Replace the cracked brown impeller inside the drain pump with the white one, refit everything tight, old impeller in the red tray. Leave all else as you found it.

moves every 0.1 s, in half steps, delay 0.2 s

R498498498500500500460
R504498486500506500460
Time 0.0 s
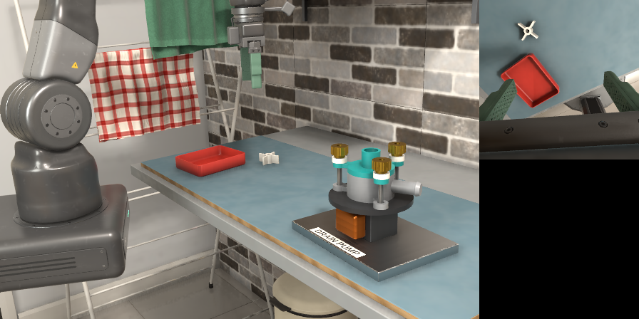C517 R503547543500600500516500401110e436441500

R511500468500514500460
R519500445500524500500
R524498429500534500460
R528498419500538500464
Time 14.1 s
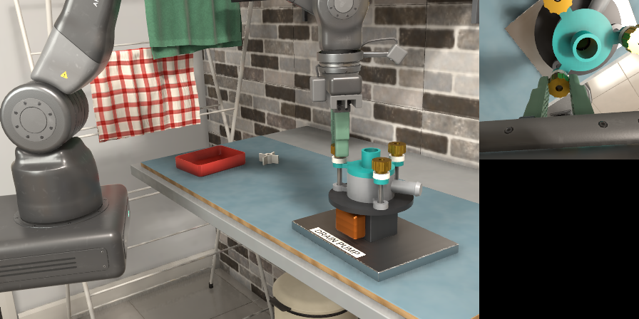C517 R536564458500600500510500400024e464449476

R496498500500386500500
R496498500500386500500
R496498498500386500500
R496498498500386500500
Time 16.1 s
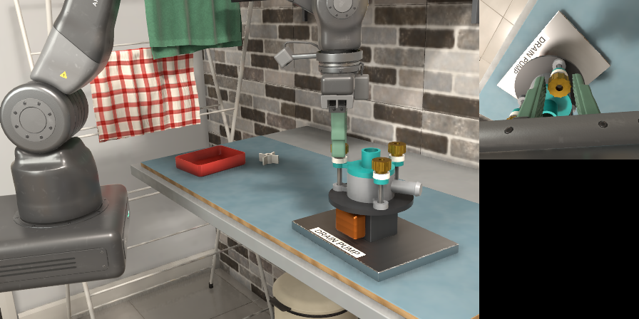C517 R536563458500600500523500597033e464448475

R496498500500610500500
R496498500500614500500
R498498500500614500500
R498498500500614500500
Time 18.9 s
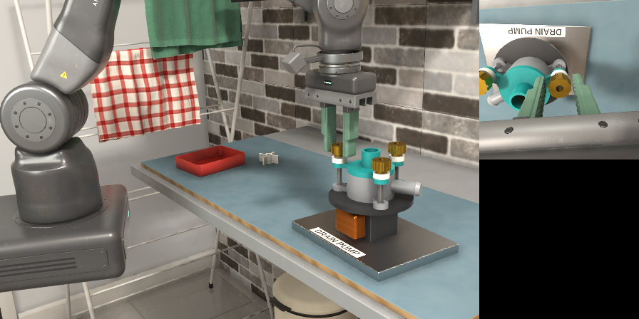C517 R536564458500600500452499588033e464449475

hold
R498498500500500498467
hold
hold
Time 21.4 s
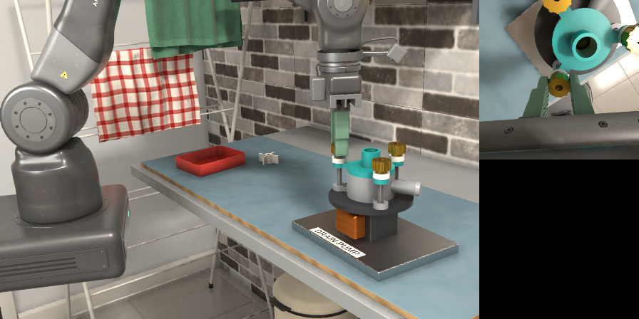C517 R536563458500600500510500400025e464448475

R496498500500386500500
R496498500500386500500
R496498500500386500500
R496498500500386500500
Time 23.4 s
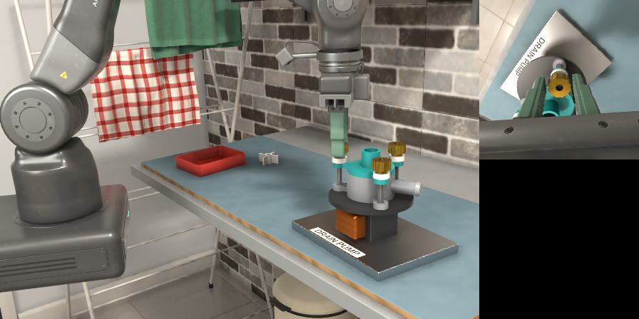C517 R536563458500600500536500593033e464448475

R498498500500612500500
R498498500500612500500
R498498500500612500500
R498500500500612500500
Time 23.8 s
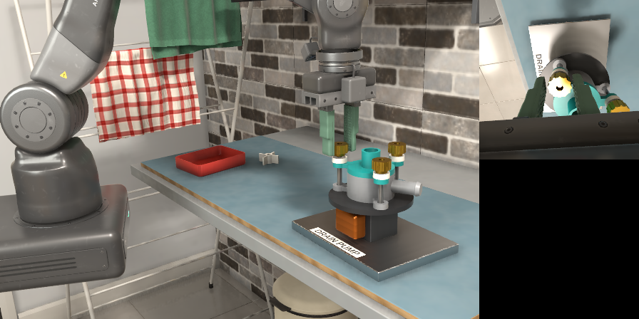C517 R536563458500600500592500539033e464448475

R498500502500610500500
R498498502500610500500
R498498500500612500500
R498498500500612500500
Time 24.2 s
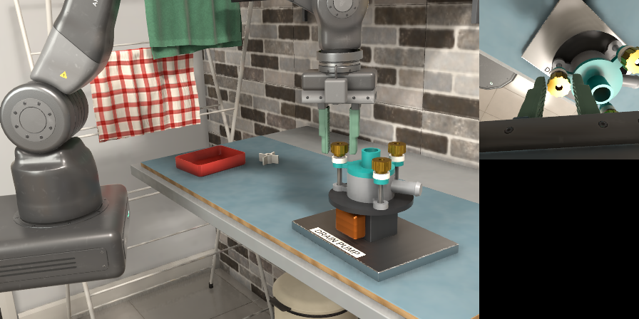C517 R536563458500600500591500459033e464449475

R498498500500612500500
R498498500500612500500
R496498500500612500500
R496500500500612500500
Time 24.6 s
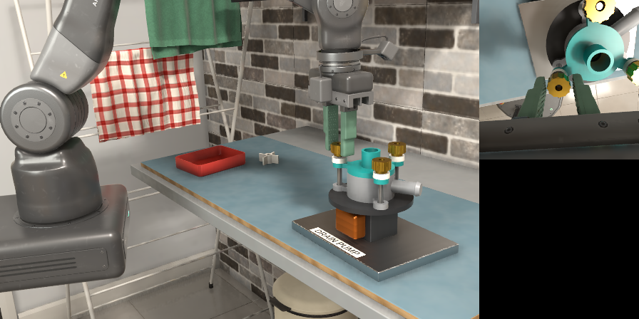C517 R536563458500600500532500405033e464448475

R498498500500610500500
R498498500500610500500
R498498500500612500500
R498500502500612500500
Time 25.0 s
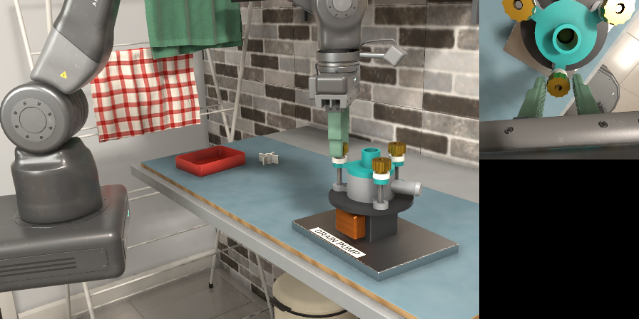C517 R536563458500600500453500412033e464448475

R498498502500612500500
R498498500500612500500
R498498500500612500500
R498500500500604500500
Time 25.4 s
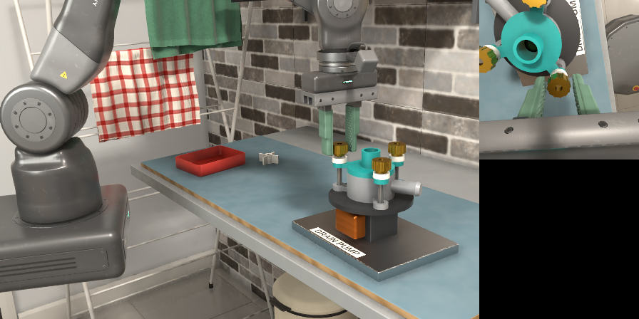C517 R536563458500600500403500475033e464449476

R498498500500566498500
hold
R498498500500504500500
R498500500500500500467
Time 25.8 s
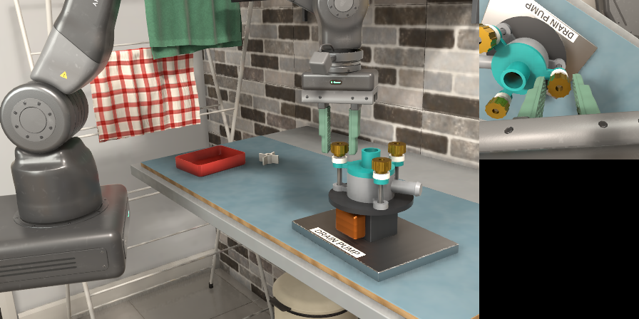C517 R536563458500600500409500542033e464448475

hold
hold
hold
hold
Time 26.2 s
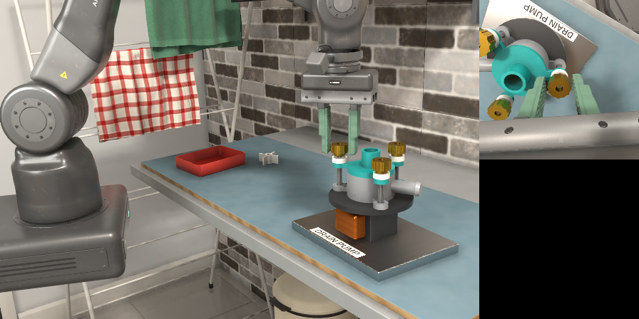C517 R536563458500600500410500543033e464448475

hold
hold
hold
R498498502500458500500
R498498502500414500500
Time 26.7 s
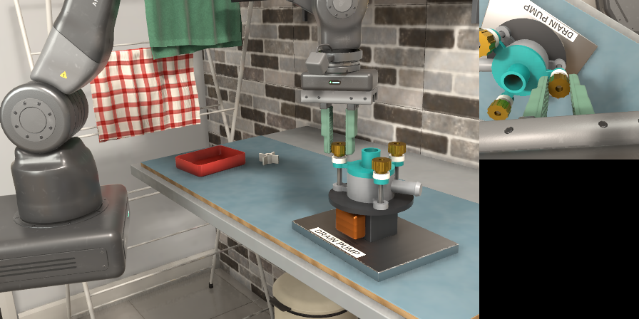C517 R536563458500600500410500543024e464448475

R498498502500396500500
R498498500500396500500
R496498500500396500500
R496498500500396500500
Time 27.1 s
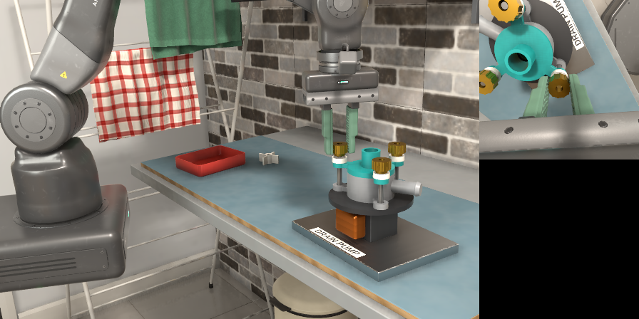C517 R536563458500600500401500486024e464448475

R496498502500396500500
R496498502500396500500
R496498500500396500500
R496498500500396500500
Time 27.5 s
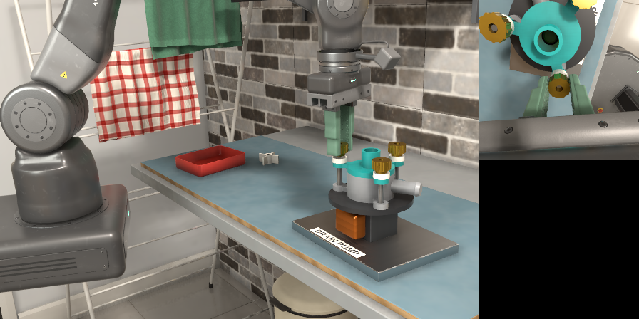C517 R536563458500600500438500421024e464448475

R496498500500396500500
R496498500500396500500
R496498500500396500500
R496498500500396500500
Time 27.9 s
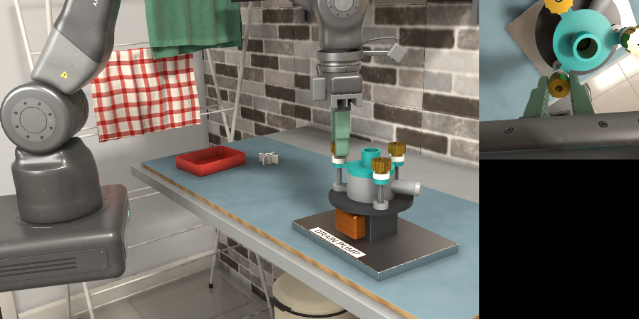C517 R536563458500600500510500401024e464448475

R496498500500396500500
R496498500500396500500
R496498498500396500500
R496496498500402500500
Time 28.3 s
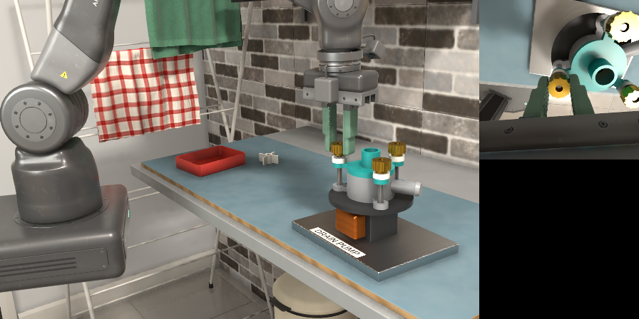C517 R536563458500600500576500435024e464448476

R496494498500438500500
R498492498
R498492498500496500500
hold
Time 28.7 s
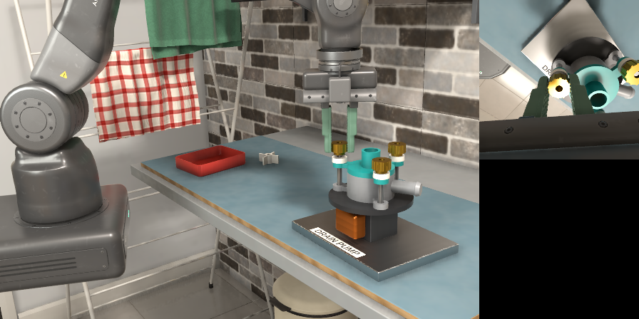C517 R536563458500600500599500486024e464448475

hold
hold
R498484500498510500500
R498472502498520500500
R506464518500528500500
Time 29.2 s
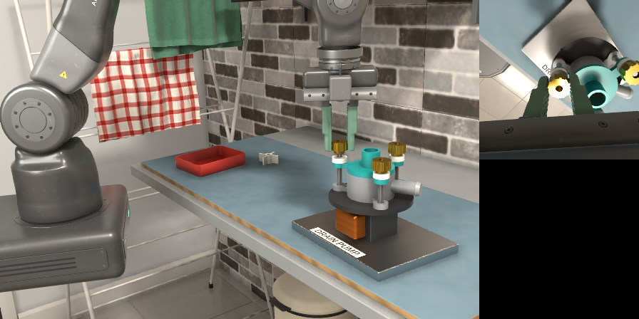C517 R536562458500600501599500487024e464448475

R517468536500532500500
R526484555500534500500
R528502567500536500500
R524518569500536500500
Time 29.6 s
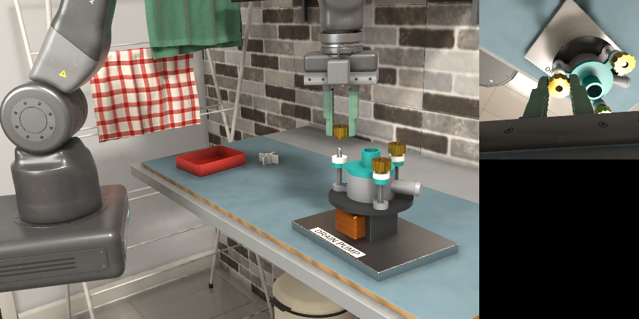C517 R538556461500600500595500468024e461447477

R518530566502536500500
R506546562502536498500
R498554558500536498500
R494560556500536500500
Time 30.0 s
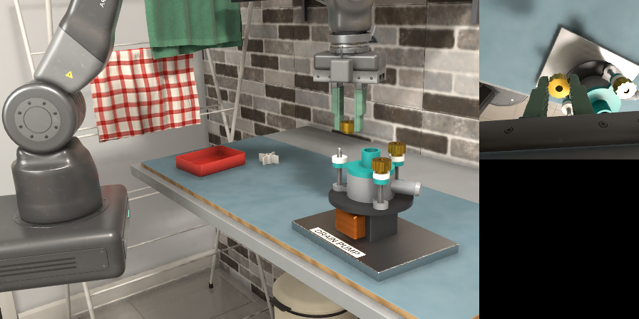C517 R543559475499600500583501444024e466450483

R493562554500538500500
R491564554500538500500
R491564552502536500500
R493568544502536500500
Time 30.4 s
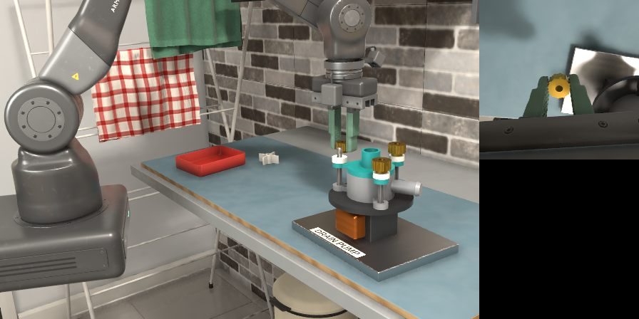C517 R543572488500600500565500424024e472454489

R495570532500536500500
R496568518500532500500
R498562506500528498500
R498544500500518498500
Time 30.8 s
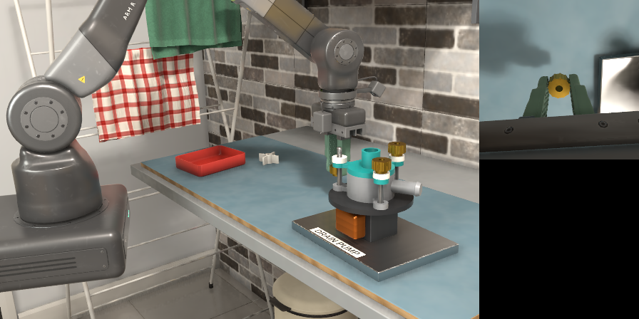C517 R542587497499600500542500409024e479460496

R498526498500508500513
R498510498
R498502500
R498498500
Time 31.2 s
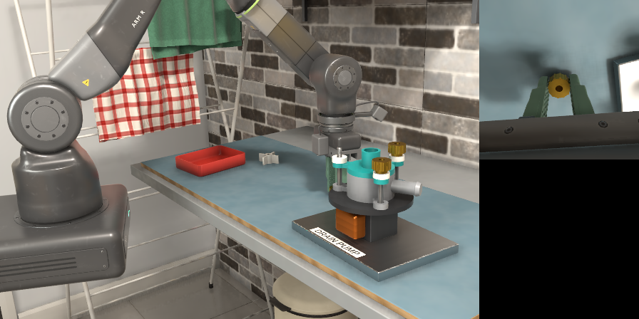C517 R541598498500600500529500404024e485466498

hold
hold
hold
hold
R498480500500508500500
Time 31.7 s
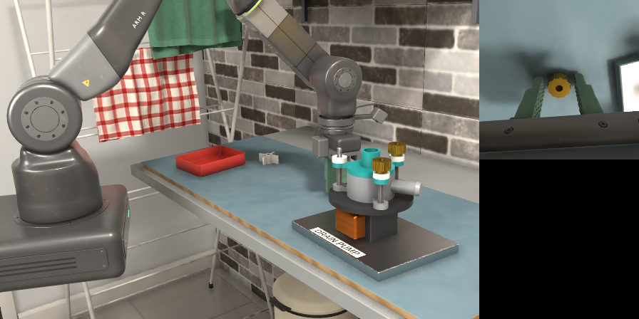C517 R541598498500600500529500404037e485466498

R498460498500518500500
R498440494500526498500
R500430486500532500500
R501426472500534500500
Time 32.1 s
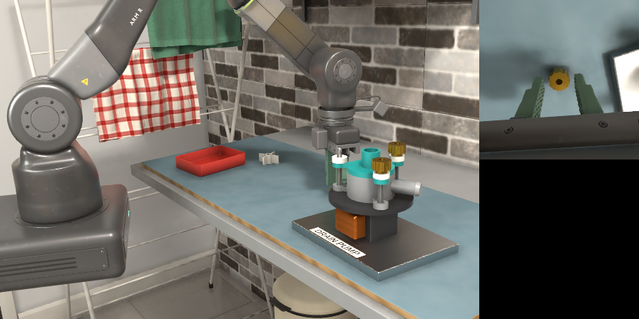C517 R541593498500600500521500402037e483464497

R505432458500536500500
R505434450500536500500
R505436448500534500500
R503436448500534500500
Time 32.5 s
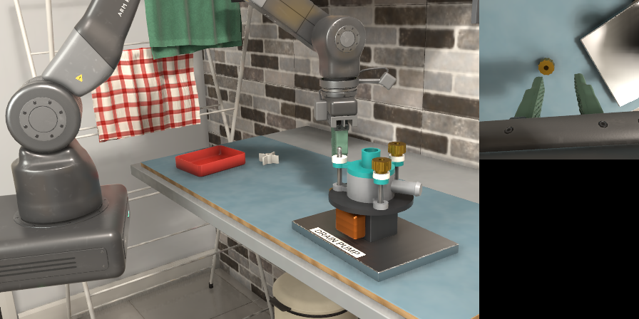C517 R542578491500600500495500400037e475457492

R505436448500536500500
R509440446500536500500
R514450444500536500500
R522460443500534500500
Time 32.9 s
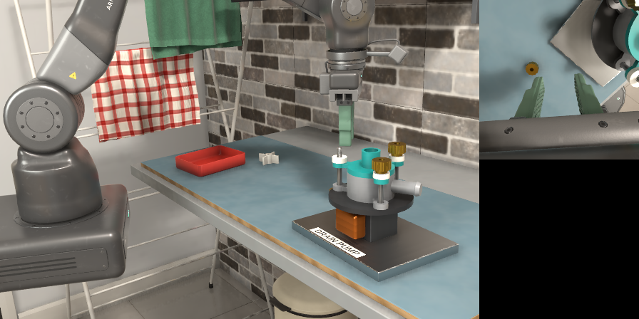C517 R543564480500600500469500405037e469452486

R530470441500534500500
R538484439500536500500
R544492439498536500500
R543498445498530500500
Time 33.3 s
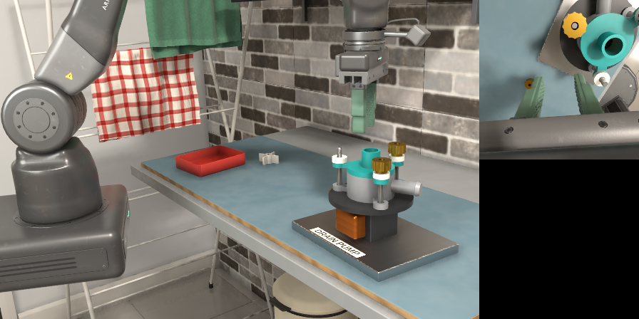C517 R549557468500600501446500416037e469451480

R537500455500524498500
R521504473500516498500
R508506490500508500500
R500504498
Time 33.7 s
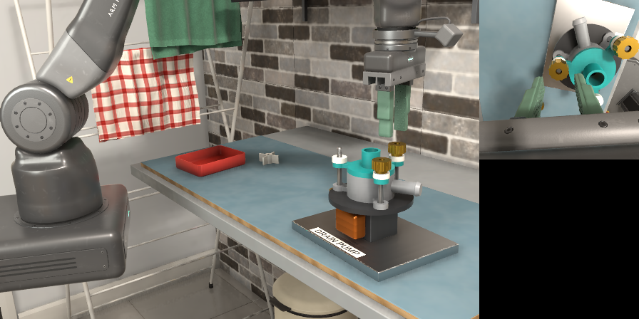C517 R558557457500600500429500429037e476456475

hold
hold
R498498502
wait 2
R498512500
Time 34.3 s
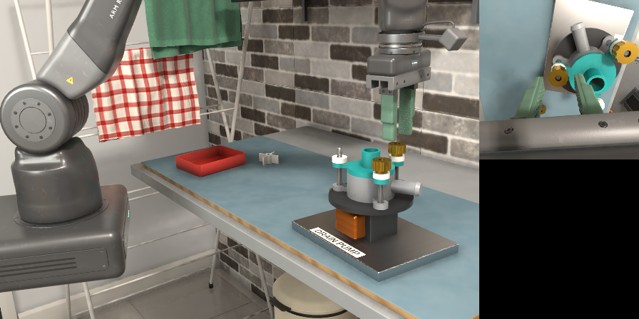C517 R558558456500600500428500431037e478457474

R498524502
R498530502
R498528502
R498516500
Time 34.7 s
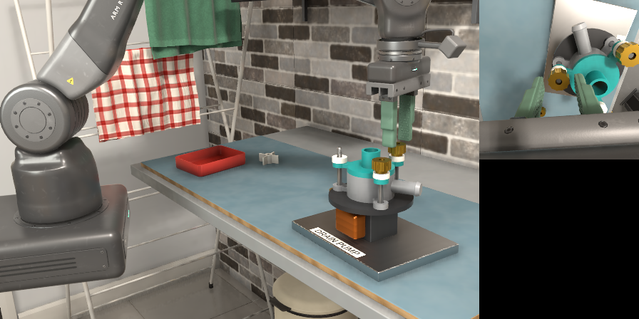C517 R559561456500600500428500431037e479458474

R498504500
hold
R498498500500500500463
hold
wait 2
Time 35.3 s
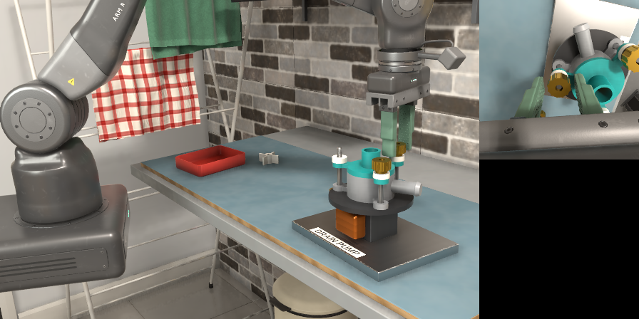C517 R559564456500600500428500431037e480459474

hold
hold
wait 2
R496498500500454498500
R496498500500408498500
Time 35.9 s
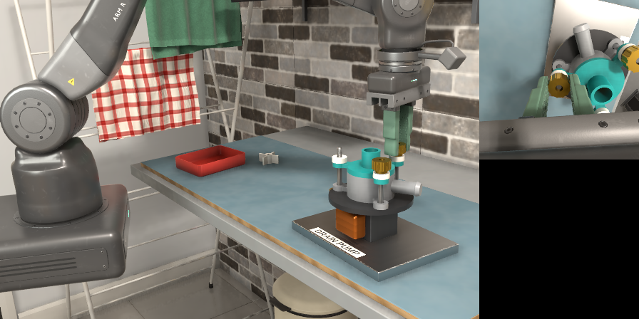C517 R559564456500600500428500431025e480459474

R496498500500390500500
R496498500500388500500
R496498500500386500500
R496498500500386500500
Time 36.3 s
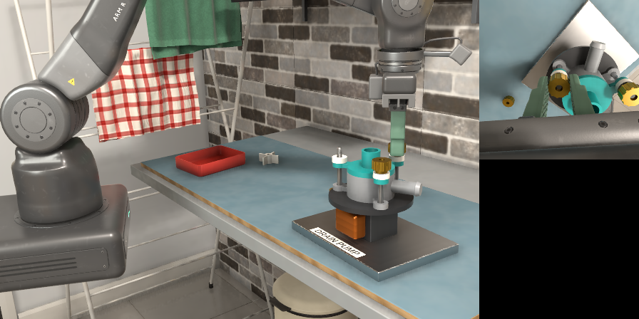C517 R559564456500600500482500402025e480459474

R496498500500388500500
R496498500500388500500
R496498500500386500500
R496498500500386500500
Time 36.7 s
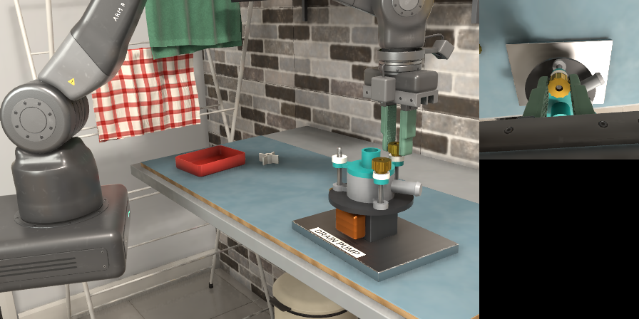C517 R559564456500600500560500420025e480459475

R498498500500386500500
R498498500500388500500
R498498500500388500500
R498498500500388500500
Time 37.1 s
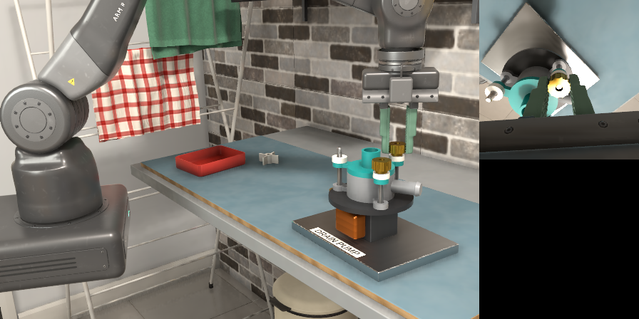C517 R559564456500600500599500490025e480459475

R498498500500388500500
R498498500502388500500
R498498500502388500500
R498498500500396500510
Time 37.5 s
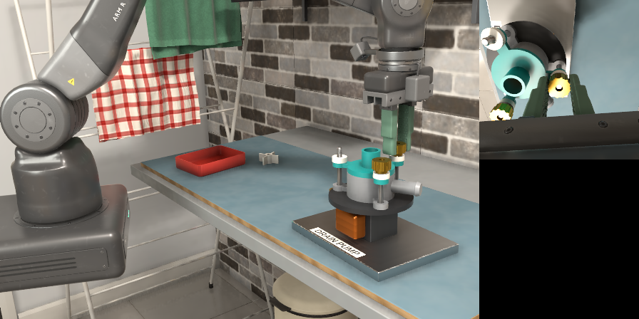C517 R558564456500600500575500566025e480459475

R498498500500434500508
R498498500500474500500
hold
hold
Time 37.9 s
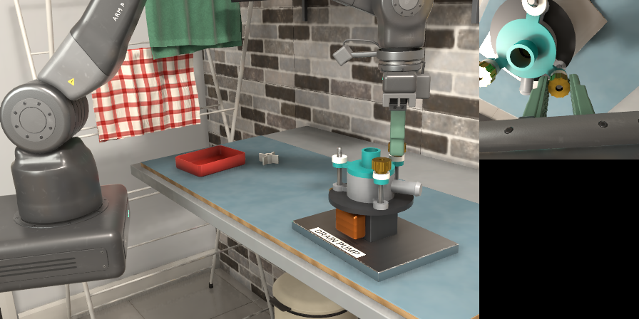C517 R558564456499600500525500597025e480459475

hold
R498500500500508500500
R498500500500548500500
R498498500500588500500
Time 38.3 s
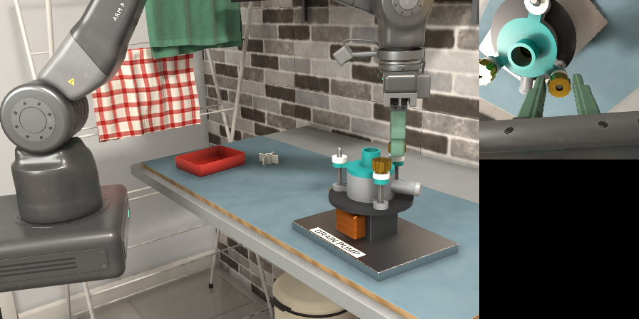C517 R559564456499600500524500597033e480459475

R498498502500608500500
R498498502500614500500
R498498502500614500500
R498498500500614500500
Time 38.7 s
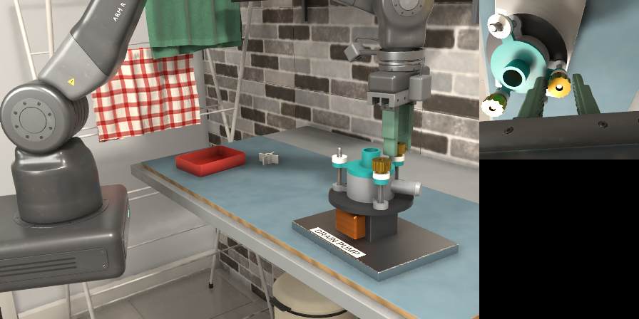C517 R559564456499600500577500564033e480459475

R498498500500614500500
R498498500500614500500
R498498500498614500500
R498500500498614500500
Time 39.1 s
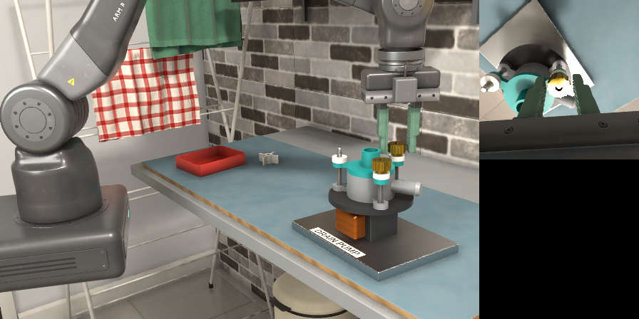C517 R559564456500600501599500485033e480459474

R498500502500612500500
R498498502500612500500
R498498500500614500500
R498498500500614500500
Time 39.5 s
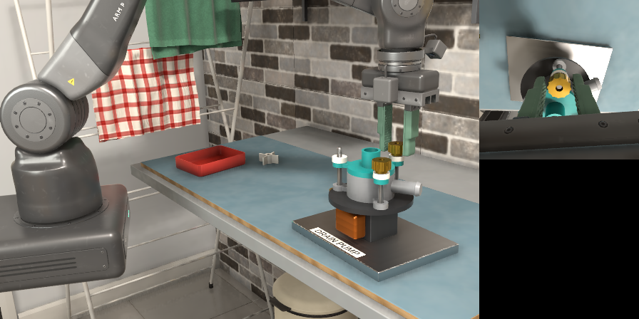C517 R559564456500600500556500417033e480459475

R498498500500614500500
R498498500500614500500
R498498500500614500500
R498498500500614500500
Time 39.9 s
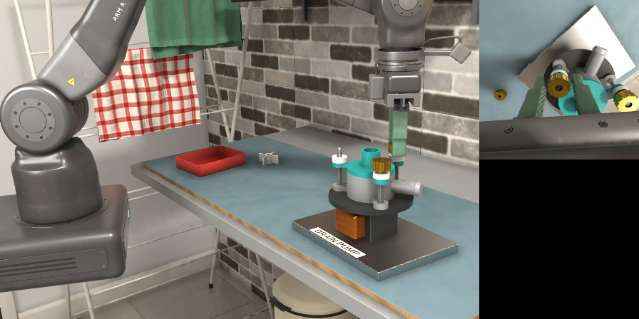C517 R559564456500600500475500403033e480459475

R498498502500614500500
R498500502500612500500
R498500500500612500500
R498498500500614500500
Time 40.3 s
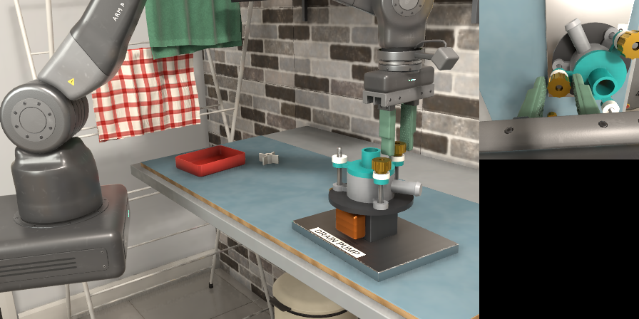C517 R559564456500600500411500454033e480459475

R498498500500614500500
R498498500500614500500
R498498500498614500500
R498498500498614500500
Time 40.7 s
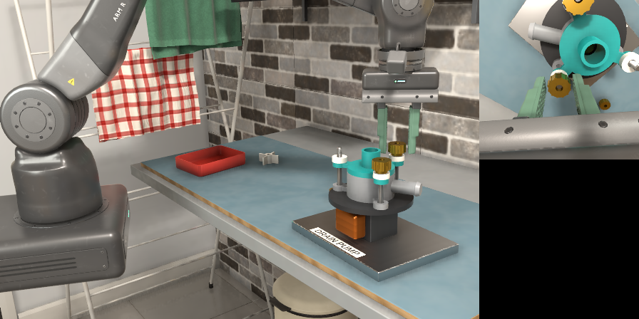C517 R559564456500600500406499534033e480459475

R496498502500614500500
R496498502500606498500
R498498500500566498500
R498498500500524500500
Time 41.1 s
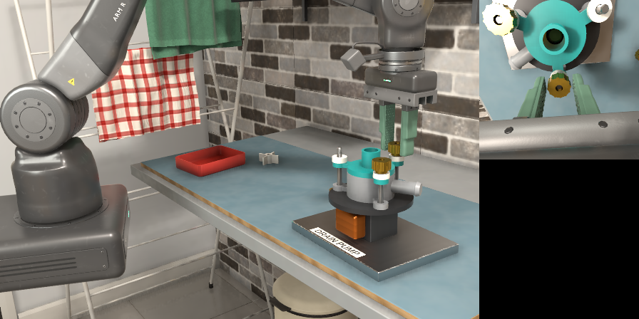C517 R558564456499600500462500593033e480459475

hold
R498498502500500500467
hold
hold
hold
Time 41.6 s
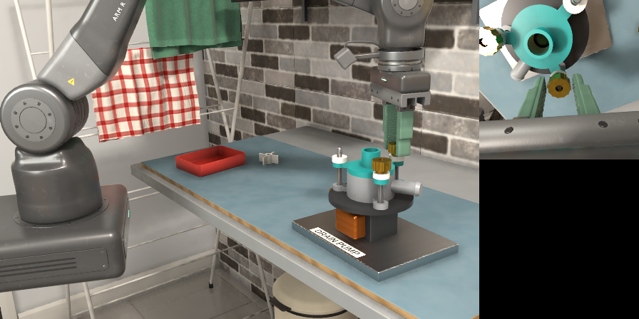C517 R558564456500600500481500598033e480459475

hold
R498500500
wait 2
R498500500500454500500
R498500500500408500500
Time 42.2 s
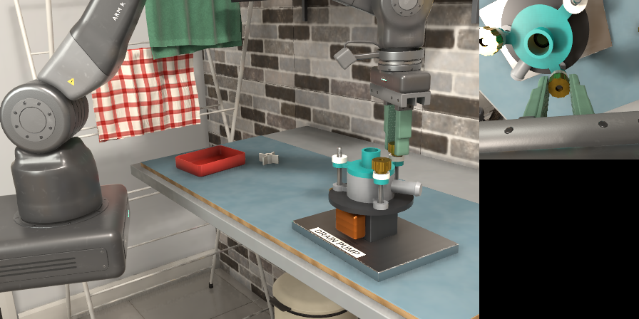C517 R558564456500600500481500598024e480459475

R498498500500388500500
R498498502500386500500
R498500502500386500500
R498500502500386500500
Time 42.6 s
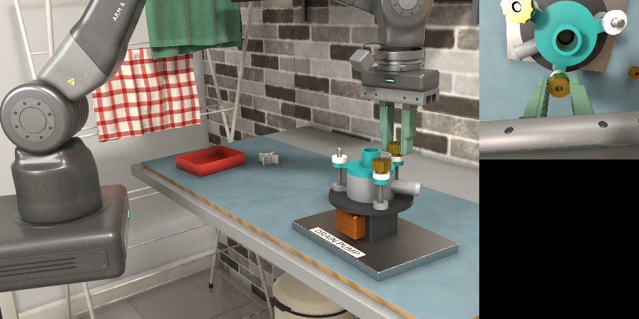C517 R558564456500600500426500568024e480459475

R498500502500386500500
R498500502500386500500
R498500502500386500500
R498500502500386500500
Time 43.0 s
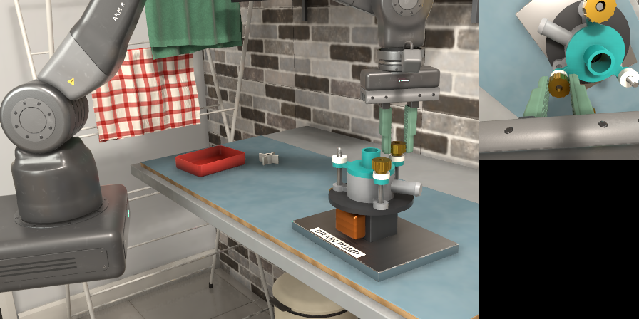C517 R559564456500600500400500491024e480459475

R498500502500386500500
R496500502500386500500
R496498502502386500500
R496498500502386500500
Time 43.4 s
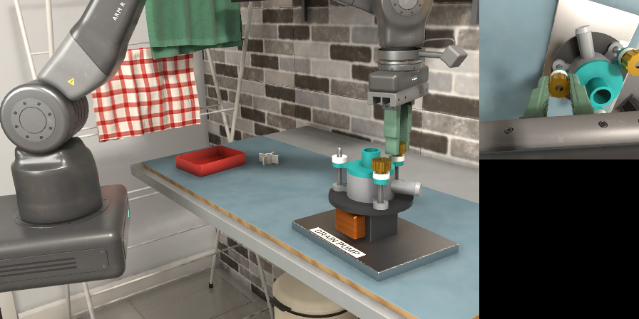C517 R559564456500600500440500420024e480459475

R496498500500388500500
R496498500500388500500
R496498500500386500500
R496500500500386500500
